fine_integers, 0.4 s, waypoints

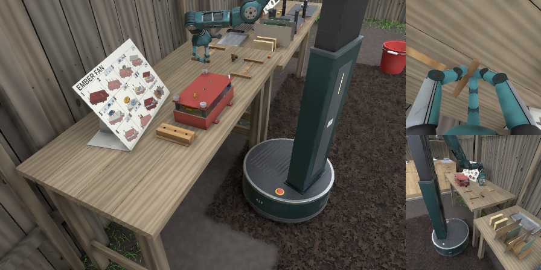R 455 217 884, 1 -5 -100, -31 95 -5, 8, tips 0 -22 152, 6 4 151, -6 4 148. Base. Camera -592 1151 1543, 59 -50 -64, -68 -73 -6
45453,21696,88375,-4891,30971,-813,753,0,-2170,15246,608,351,15142,-648,374,14794,0,0,0

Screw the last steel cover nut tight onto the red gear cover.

45453,21696,90375,-4886,30962,-829,0,0,-541,14484,-1117,-648,13896,228,-112,14274,15,0,0
